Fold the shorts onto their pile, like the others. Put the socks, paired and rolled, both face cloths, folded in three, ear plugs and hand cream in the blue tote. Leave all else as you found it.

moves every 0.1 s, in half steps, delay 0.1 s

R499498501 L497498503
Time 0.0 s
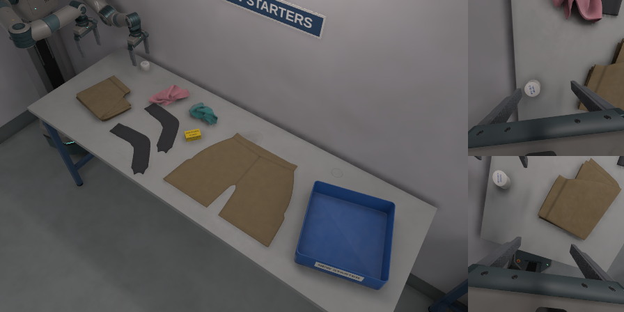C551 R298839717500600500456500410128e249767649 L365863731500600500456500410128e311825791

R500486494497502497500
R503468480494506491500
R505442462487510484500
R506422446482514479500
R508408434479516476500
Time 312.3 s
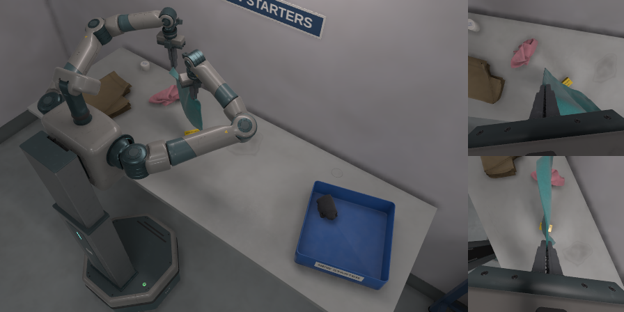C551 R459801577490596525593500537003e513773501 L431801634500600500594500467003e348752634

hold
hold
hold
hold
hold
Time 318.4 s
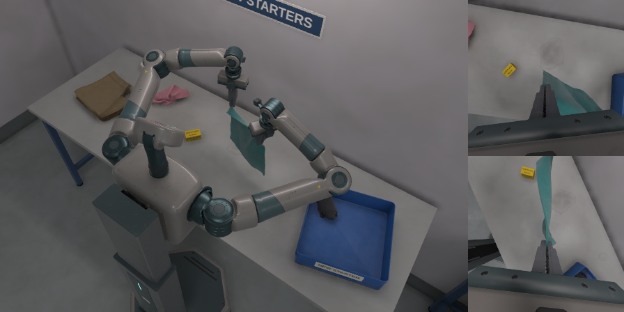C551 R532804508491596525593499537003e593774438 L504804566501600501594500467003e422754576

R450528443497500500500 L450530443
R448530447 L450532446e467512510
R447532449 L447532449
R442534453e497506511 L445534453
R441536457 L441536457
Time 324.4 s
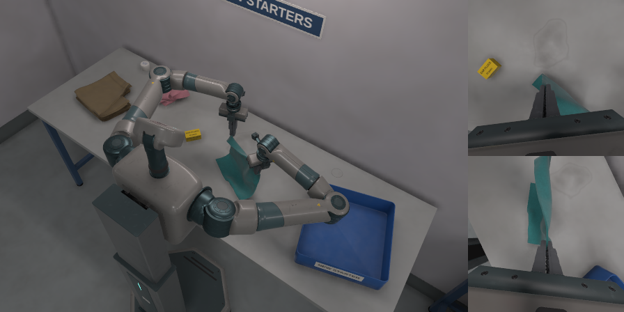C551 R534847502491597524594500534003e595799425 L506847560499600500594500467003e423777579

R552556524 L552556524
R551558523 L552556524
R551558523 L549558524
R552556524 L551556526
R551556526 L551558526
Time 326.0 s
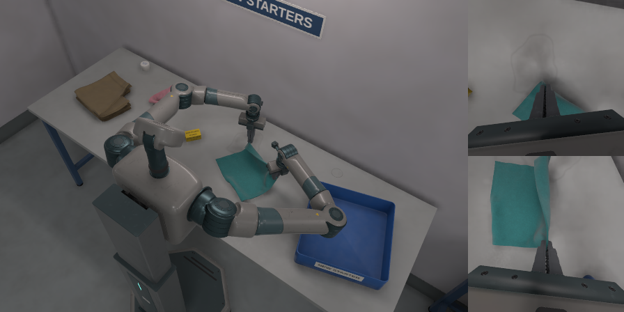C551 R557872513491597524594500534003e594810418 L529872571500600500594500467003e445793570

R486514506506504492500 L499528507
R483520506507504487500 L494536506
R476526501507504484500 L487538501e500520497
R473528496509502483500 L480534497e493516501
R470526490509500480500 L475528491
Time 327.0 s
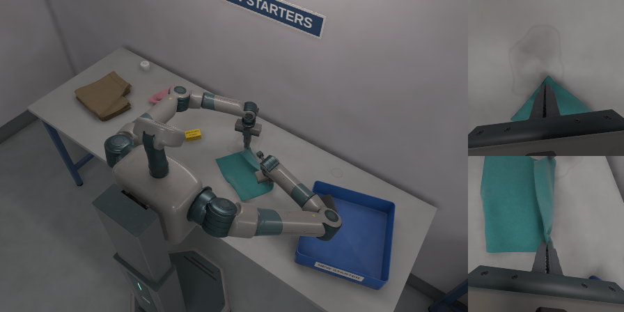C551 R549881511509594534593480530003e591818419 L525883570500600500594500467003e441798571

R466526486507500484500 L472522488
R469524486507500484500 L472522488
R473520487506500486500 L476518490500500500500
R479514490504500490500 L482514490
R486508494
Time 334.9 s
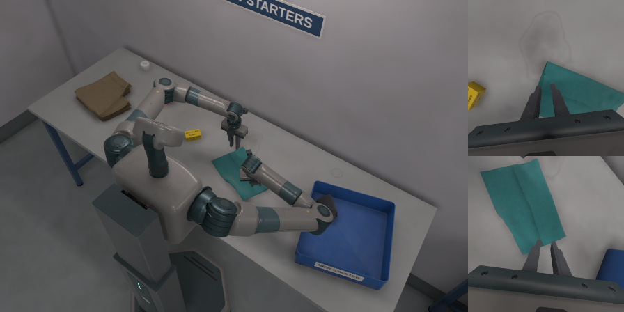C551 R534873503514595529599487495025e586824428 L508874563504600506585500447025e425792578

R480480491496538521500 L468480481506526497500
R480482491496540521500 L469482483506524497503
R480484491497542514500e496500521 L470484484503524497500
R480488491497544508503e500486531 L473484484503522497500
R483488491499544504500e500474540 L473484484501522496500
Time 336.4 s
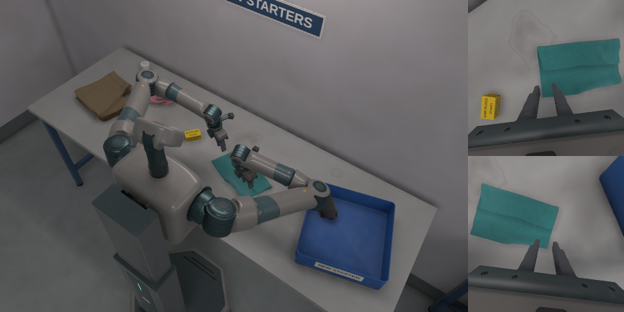C551 R523866498518598513557500418034e584812448 L492866555516598510550500414032e405786583

R486496494499528501500e494476525 L483496491503514497500
R492498494e496482516
R496498496500508500500
L497498497
hold
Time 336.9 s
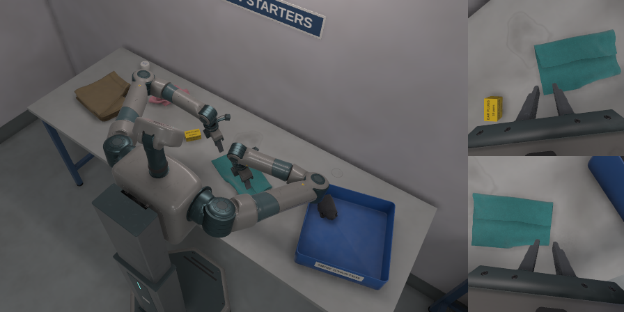C551 R521866498519598509544500410034e583807453 L489866554519598510544500410035e401785583

hold
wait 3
R499506499e499496501 L493508496
R496516499500500497500e499494507 L487520493501500496500
R493530499503500494500e496488516 L479534487503500494500
R493540499504500493500e491486520 L475544486503500492497
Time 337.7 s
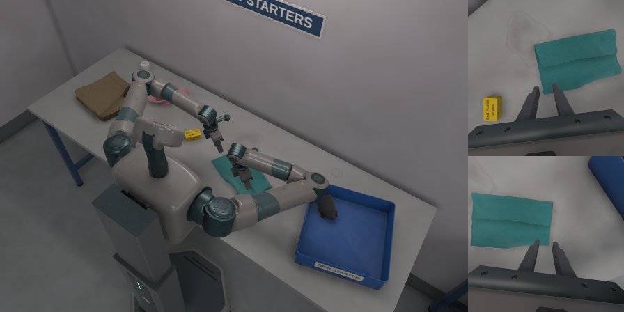C551 R521867497519598509543500410034e583806454 L488867553519598510544501410035e400786583

R493548499506500492500e490498518 L475552486503502492500
R494552497504500490500e489504520 L479556487504502490500
R497556497504500490500e487518515 L483558489504500490500
R499558499506500492500e487524510 L489560491504500490500
R499560499e489534500 L494562494
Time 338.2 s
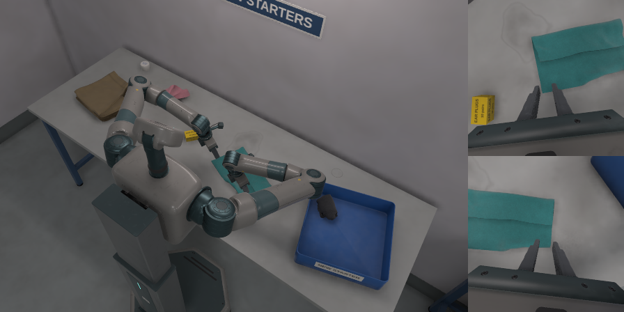C551 R520876498525596512543499410034e581806458 L484878551525596512543500410032e394794582

R500560497503500497500e489538494 L499560499
R501552499 L501550499
R501540499 L503538500
R501522499 L501522499
R500510497
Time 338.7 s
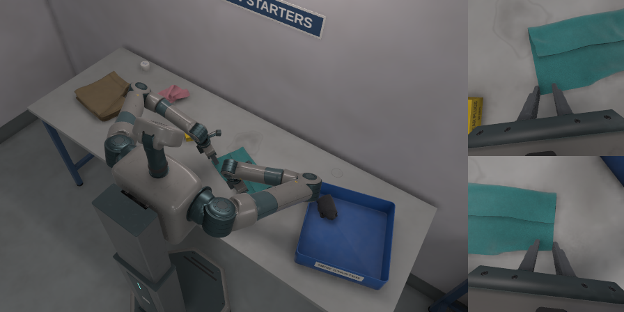C551 R520888498528595513543500410034e579813457 L483889551528595513543500410032e393802581

R500502497500500500497
hold
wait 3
R499500499 L500500497
R500502497500500500503 L500502497
R500504497 L501504499
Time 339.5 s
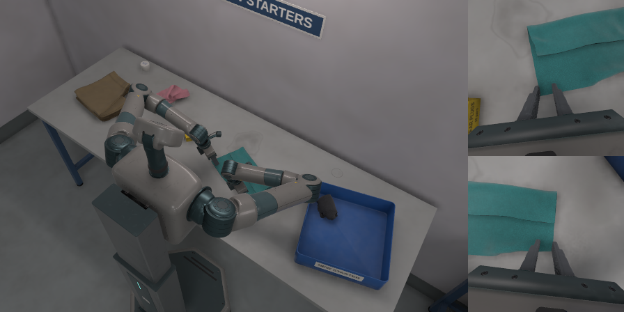C551 R520889498528595513543500410031e579814457 L484890551528595513543500410032e393803581

R501506499 L501504499
R501506499500500500497 L501504499
R501506499 L501504499500500500497
R501504499 L501504499500500500509
R501506499 L500506500
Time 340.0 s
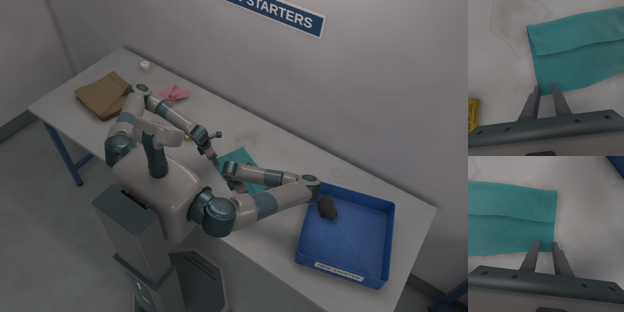C551 R521891498528595513543500410031e579814457 L484891551528595513543500410029e393804581

R503506500 L500504500
hold
R501504499500500500503
hold
hold
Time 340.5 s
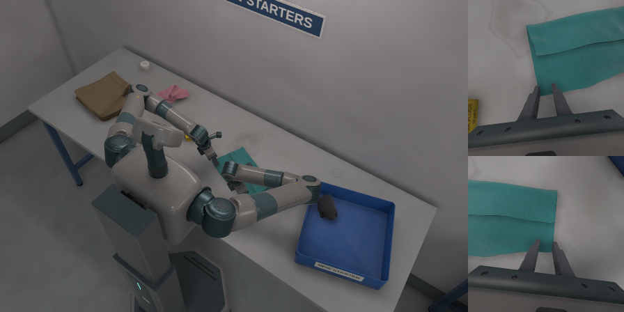C551 R521891498527595513543500410034e579814456 L484892551528595513543500410031e394804581

hold
hold
R500504500500500500494 L501502499500500500496
R500502503 L503504497
R500504503499500499495 L501504496500500500495
R499502504 L501504493
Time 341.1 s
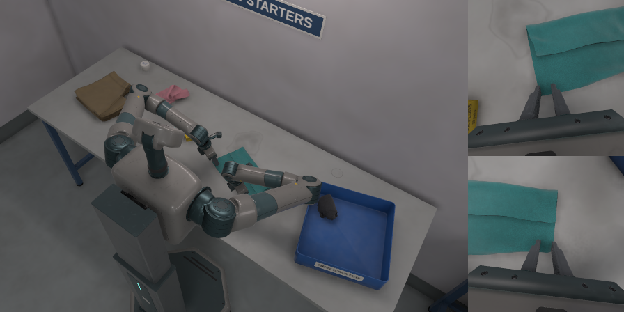C551 R521891498527595514543501410024e579814456 L484892551528595513543499410022e394804581

R499504504499502499495 L501502493500500500495
R497504506 L501504493
R499504504500500500495 L501504493501500501496
R497504503500500500500 L501504493
R497504503500500500494 L501504493501500501495
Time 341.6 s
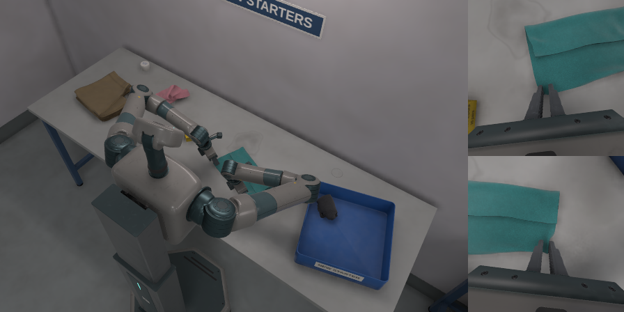C551 R520891499528595513543500410015e579815457 L485892550528595513543500410014e394805581

R499504504 L501504493500500500500
R499504504500500500495 L501504493500500500497
R497504506 L501504493
R496506504500500500495
R496506504 L500504494
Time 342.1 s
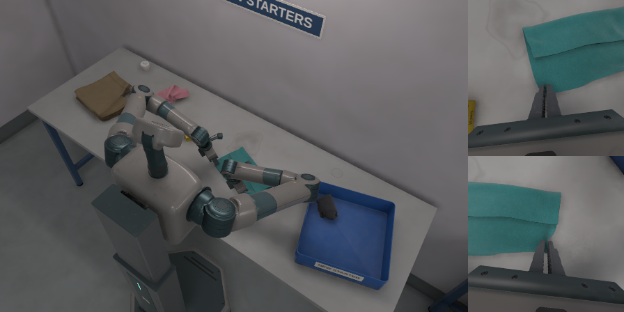C551 R520891501528595513543500410007e578814458 L486892549528595513543500410006e396805580

L500506494
R496504501
R497504500 L499504496
hold
hold
L500506497
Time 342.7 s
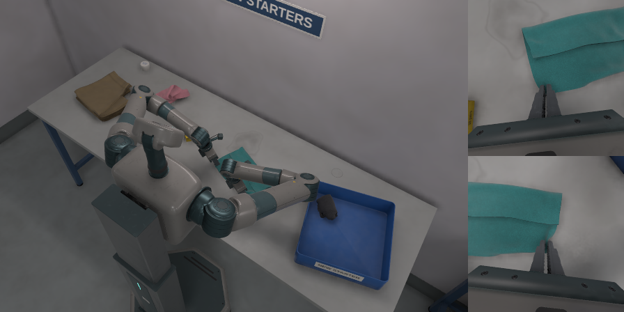C551 R520891501528595513543500410007e578814459 L486892548528595513543500410005e396805580

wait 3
R503498500497500503500 L503496500497500503500
R506490500497500506500 L507484504497500506500
R511480503496500510500 L515470510496498510500
R518470504494500511500 L523456511496498513500
R521464504494500514500 L527450513494500514500
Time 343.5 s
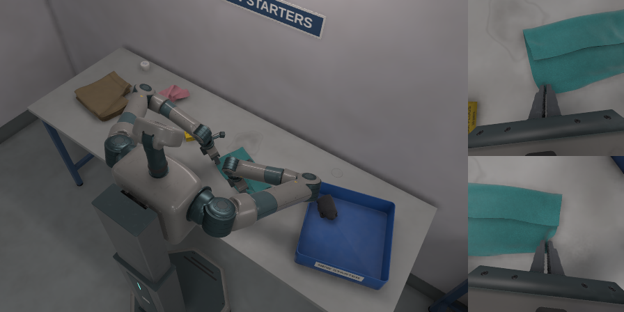C551 R521889502525596512543500410007e579813458 L487889550525596512543500410005e398804581

R523462506493500516500 L531450514493500516500
R524462510493500516500 L532452516491500517500
R525464512491500517500 L535456516491500517500
R527468513493500518500 L539458517491500517500
R530470513493500518500 L541464519493500518500
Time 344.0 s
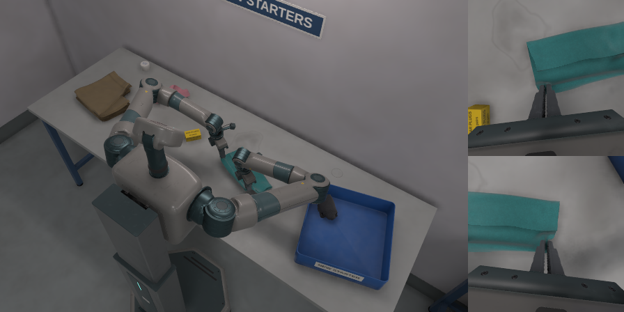C551 R526882504514599506543499410007e584806452 L494880553514599506543500410005e407795581

R530474513491500520500 L544468519491500520500e574472489
R531476514491500520500 L544472519491500520500e576474486
R534482514490500521500 L547478522490500521500
R532488516490500521500 L547486522490500521500
R534498514490502521500 L547496522490500521500
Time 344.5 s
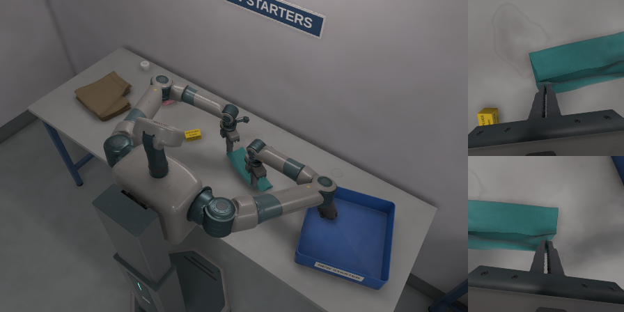C551 R532878507500600500544500410007e589801445 L503875557500600500543500410005e421790580

R532508516490502521500 L547506522490500521500
R531516514490500521500 L545518520491500520500
R531520514491500520500 L544524519491500520500
R531522514491500520500 L542528520491500520500
R530524513491500520500 L541530519491500520500
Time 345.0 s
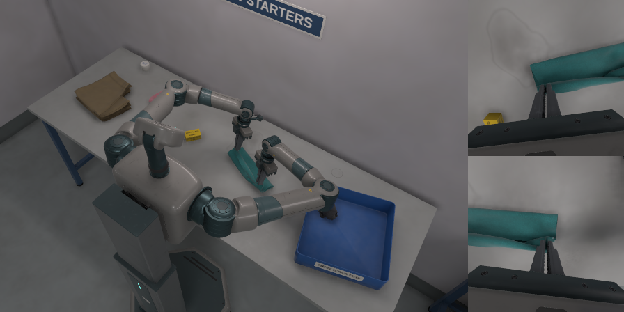C551 R539880510485599493543500410007e590802441 L513877562485599492543500410005e438791574

R530526513491500520500 L539532520493500518500
R528526512493500518500 L539532520493500518500
R527526513491502517500 L538534519494500517500
R525526512491502517500 L537532517493500516500
R520524509493500513500 L530530513496500513500
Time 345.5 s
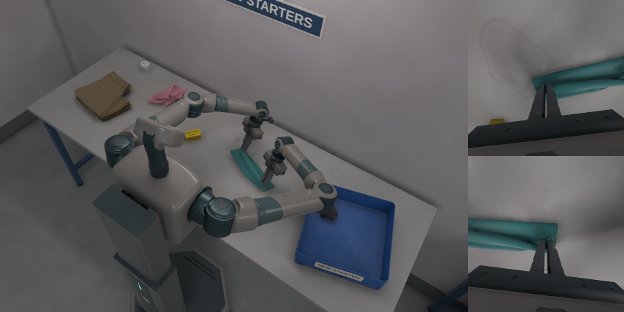C551 R545885513472595487543500410007e589806441 L522884566471595485544499410005e457798562

R516520507496500510500 L521524510497500511500
R507512504497500506500
hold
hold
hold
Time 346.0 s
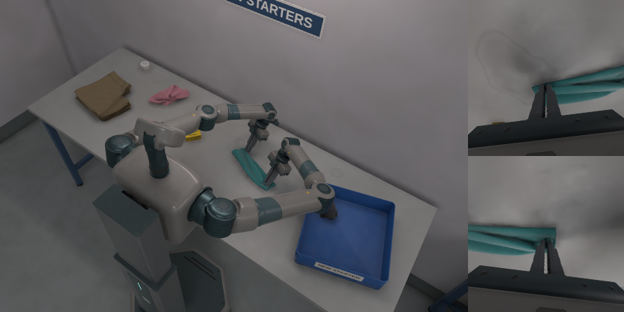C551 R548888514466593484543500410007e587809443 L526888568465592483544500410005e472804546

hold
hold
hold
hold
L492496497
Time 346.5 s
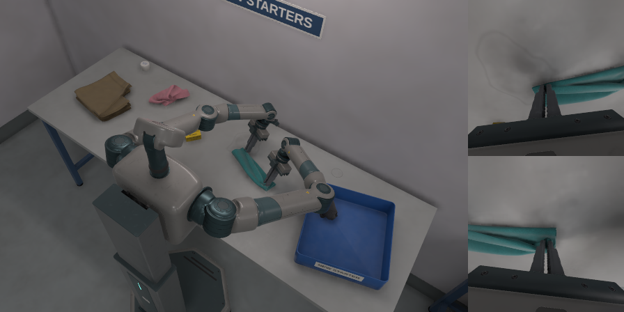C551 R548889514466593484543500410007e587809443 L526888568466592483544500410005e473804546

hold
hold
L493498499
R499500499
hold
hold
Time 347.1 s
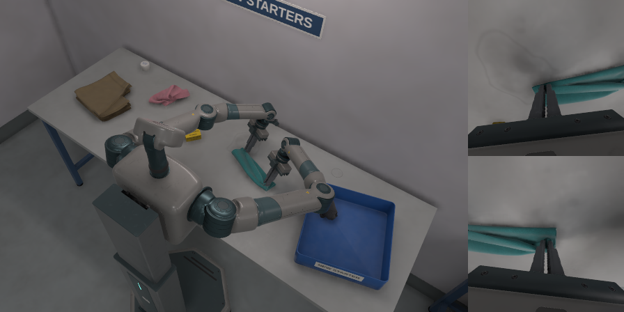C551 R548889514466593484543500410007e587809443 L525888568466592484544500410005e472803547

R490494496499500501500 L492492497
R483486491497500506500 L486486494
R472476486496500510500 L480480491
R463472480493500513500 L475478488499500499500
R454474476491500517500 L470478487
R449480474490500518500 L468482484e464484535
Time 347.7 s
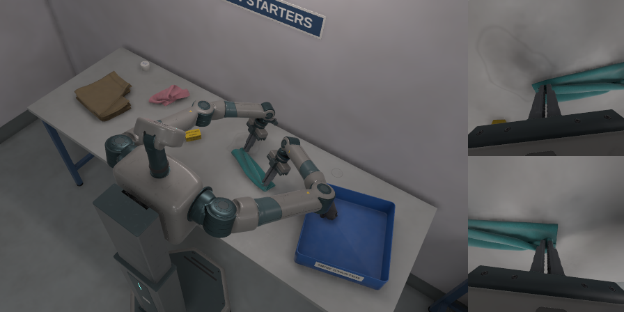C551 R545886513462591482543500410007e588809443 L523886567466593484544500410005e467802552

R448488473490500518500 L468486484
R451490473491500517500 L469488486
R456494476493500516500 L473492487500500500500
R466494480494500511500 L477494491
R477496489
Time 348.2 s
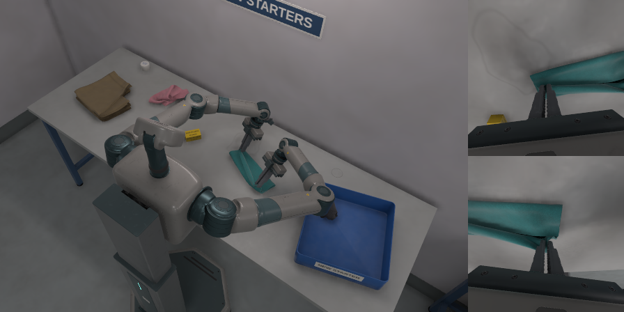C551 R536883508451584477543500410007e587811441 L518883564466593483544500410005e459798560

L492498497
R494498497499500501500
hold
hold
hold
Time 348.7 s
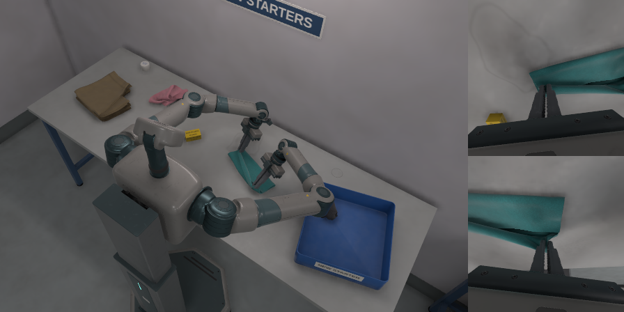C551 R533883506449582475543500410007e587812441 L516883564466593483544500410005e457798561

R501502501 L499502501
R506506503 L503506503
R510510504 L507510507
R513512507 L511512509
R516512507 L513514510501502499500
R516512507 L513514510
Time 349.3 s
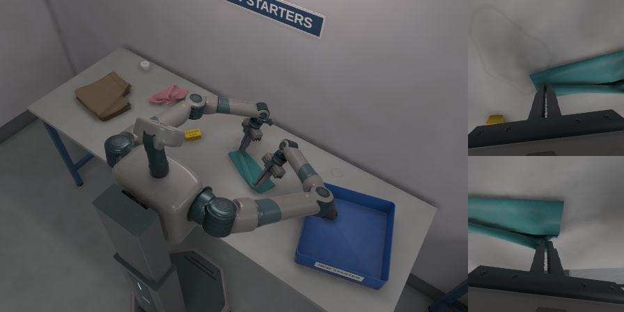C551 R535885507448582475543500410007e587813442 L518885564466593483544499410005e459799559

R513512504500500500500 L510514507
R510508504 L507510507
hold
hold
R499500499
